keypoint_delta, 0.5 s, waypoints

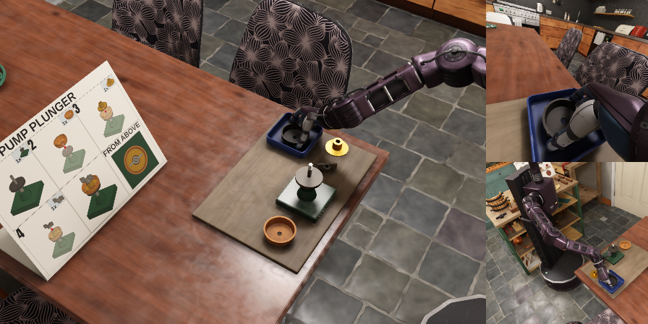R 144 1108 1092, -46 88 -10, -22 0 98, 49, tips 13 -3 105, 13 78 106, 5 38 53, -9 35 47, -18 35 43. Base. Camera 1892, 1 75 67, 100 -1 0

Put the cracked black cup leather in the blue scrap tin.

R500488500500500496499500505t500498500i500502500m500500500r500500500l500500500 B500500500
